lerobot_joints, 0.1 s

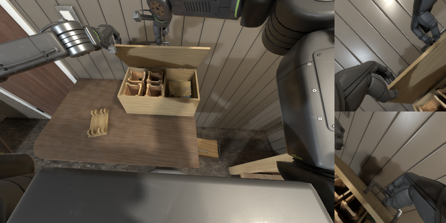R joints 119 3 -113 68 88 -58 61, 634 68 363, 9 2 -100, 98 16 9, 4, tips 13 29 105, 20 47 106, 5 45 105, -8 34 55, -18 33 50. L joints 105 65 -98 118 37 -53 70, 600 239 362, 52 -4 -85, -85 6 -52, 20, tips 13 -22 104, 20 -55 105, 5 -55 106, -8 -33 55, -18 -33 50. Torso joints 754. Base. Head 3 57. Camera 124 6 610, 54 3 -84, 5 -100 0
{"right_j1.pos": 118.5, "right_j2.pos": 2.7, "right_j3.pos": -112.8, "right_j4.pos": 68.4, "right_j5.pos": 88.1, "right_j6.pos": -57.7, "right_j7.pos": 61.3, "right_grip.pos": 5, "right_thumb_x.pos": 13.0, "right_thumb_y.pos": 29.3, "right_thumb_z.pos": 105.2, "right_index_x.pos": 20.3, "right_index_y.pos": 46.6, "right_index_z.pos": 106.4, "right_middle_x.pos": 5.4, "right_middle_y.pos": 44.7, "right_middle_z.pos": 105.4, "right_ring_x.pos": -8.4, "right_ring_y.pos": 33.8, "right_ring_z.pos": 55.4, "right_little_x.pos": -18.2, "right_little_y.pos": 33.0, "right_little_z.pos": 49.7, "left_j1.pos": 105.0, "left_j2.pos": 64.8, "left_j3.pos": -98.0, "left_j4.pos": 117.5, "left_j5.pos": 37.1, "left_j6.pos": -52.6, "left_j7.pos": 69.8, "left_grip.pos": 25, "left_thumb_x.pos": 12.5, "left_thumb_y.pos": -22.3, "left_thumb_z.pos": 104.3, "left_index_x.pos": 20.0, "left_index_y.pos": -54.8, "left_index_z.pos": 105.3, "left_middle_x.pos": 5.4, "left_middle_y.pos": -55.5, "left_middle_z.pos": 105.6, "left_ring_x.pos": -8.3, "left_ring_y.pos": -33.4, "left_ring_z.pos": 55.3, "left_little_x.pos": -18.3, "left_little_y.pos": -32.8, "left_little_z.pos": 49.9, "t1.pos": 753.5, "forward.pos": 0.0, "left.pos": 0.0, "turn_left.pos": 0.0, "pan.pos": 2.9, "tilt.pos": 57.4}

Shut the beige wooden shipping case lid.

{"right_j1.pos": 118.6, "right_j2.pos": 2.8, "right_j3.pos": -112.7, "right_j4.pos": 68.5, "right_j5.pos": 88.1, "right_j6.pos": -57.7, "right_j7.pos": 61.3, "right_grip.pos": 0, "right_thumb_x.pos": 15.0, "right_thumb_y.pos": 54.3, "right_thumb_z.pos": 95.2, "right_index_x.pos": 16.3, "right_index_y.pos": 30.6, "right_index_z.pos": 100.4, "right_middle_x.pos": 4.4, "right_middle_y.pos": 36.7, "right_middle_z.pos": 100.4, "right_ring_x.pos": -8.4, "right_ring_y.pos": 33.8, "right_ring_z.pos": 53.4, "right_little_x.pos": -17.2, "right_little_y.pos": 33.0, "right_little_z.pos": 47.7, "left_j1.pos": 105.0, "left_j2.pos": 64.8, "left_j3.pos": -98.0, "left_j4.pos": 117.5, "left_j5.pos": 37.2, "left_j6.pos": -52.7, "left_j7.pos": 69.8, "left_grip.pos": 21, "left_thumb_x.pos": 12.5, "left_thumb_y.pos": -26.3, "left_thumb_z.pos": 104.3, "left_index_x.pos": 20.0, "left_index_y.pos": -54.8, "left_index_z.pos": 105.3, "left_middle_x.pos": 5.4, "left_middle_y.pos": -55.7, "left_middle_z.pos": 105.0, "left_ring_x.pos": -8.3, "left_ring_y.pos": -33.5, "left_ring_z.pos": 55.3, "left_little_x.pos": -18.1, "left_little_y.pos": -32.9, "left_little_z.pos": 49.9, "t1.pos": 753.6, "forward.pos": 0.0, "left.pos": 0.0, "turn_left.pos": 0.0, "pan.pos": 2.9, "tilt.pos": 57.4}
